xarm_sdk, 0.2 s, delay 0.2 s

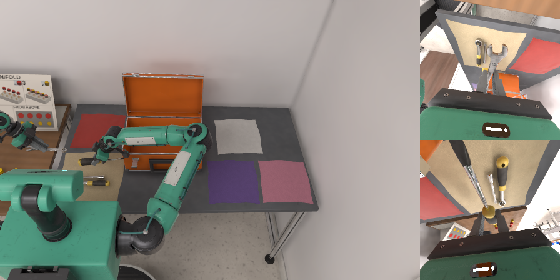R 520 51 135, 1 55 -83, -100 1 -1, 27. L 533 258 202, -2 -58 -82, 100 -2 -1, 13. Base. Camera -331 -364 1329, 64 -8 -77, -3 -100 8
right.set_servo_cartesian([519.9, 50.7, 135.1, -179.5, 33.5, -90.2])
right.set_gripper_position(209)
left.set_servo_cartesian([532.7, 258.4, 202.4, -179.5, 35.3, 89.3])
left.set_gripper_position(100)
base.move(0.0, 0.0, 0.0)

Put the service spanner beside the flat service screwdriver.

right.set_servo_cartesian([531.6, 89.3, 88.1, -179.3, 32.6, -90.0])
right.set_gripper_position(2)
left.set_servo_cartesian([532.9, 258.4, 202.6, -179.6, 35.2, 89.3])
left.set_gripper_position(0)
base.move(0.0, 0.1, 0.0)
